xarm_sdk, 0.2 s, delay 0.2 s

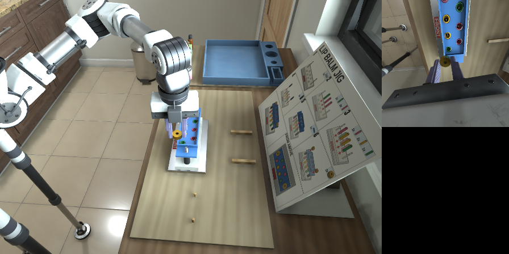R 649 -235 137, -1 1 -100, 93 -36 -1, 25. Camera 509 -675 612, 27 66 -70, 92 -40 -3
arm.set_servo_cartesian([648.9, -235.3, 137.0, -179.4, -0.1, 68.8])
arm.set_gripper_position(194)

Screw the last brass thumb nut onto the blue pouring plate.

arm.set_servo_cartesian([662.3, -261.4, 128.4, -179.9, 0.2, 77.2])
arm.set_gripper_position(148)
